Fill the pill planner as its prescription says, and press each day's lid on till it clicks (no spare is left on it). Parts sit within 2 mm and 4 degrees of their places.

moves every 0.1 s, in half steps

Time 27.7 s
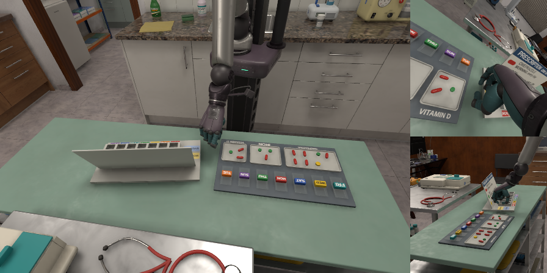C545 R508637380500600500466500406009t517530606i518564608m507543575r490540566l479539560e520505444

R571514499500502500500
R548520500
R526516501
hold
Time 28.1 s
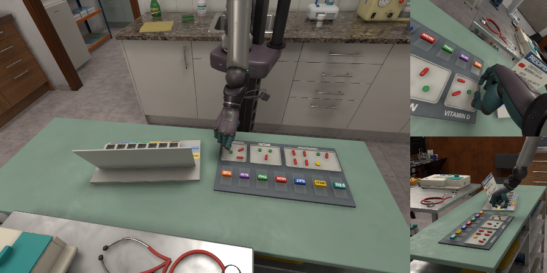C545 R520640380500600500465500406009t517530606i518564608m507543575r490540566l479539560e528506440

hold
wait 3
R497500503
hold
hold
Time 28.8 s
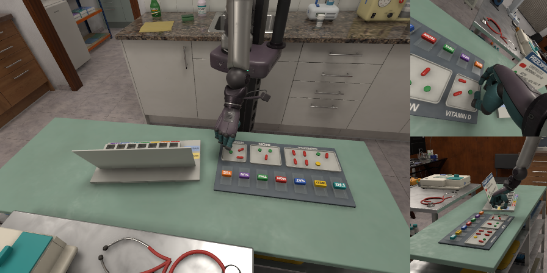C545 R521640380500600500465500406009t517530606i518564608m507543575r490540566l479539560e528506440

hold
R497510503
R497522503e485518484
R497536503e480528474
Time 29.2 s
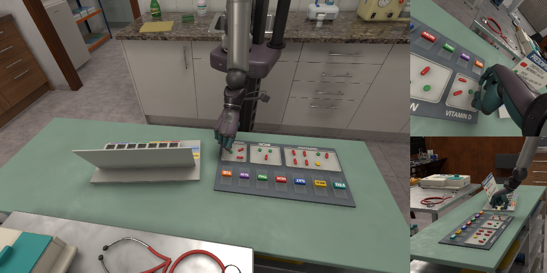C545 R520642380500600500465500406009t517530606i518564608m507543575r490540566l479539560e527508438

R499538501501500501500e481532470
R500538503e484530470
R500532500500500500500e486528474
R500526503
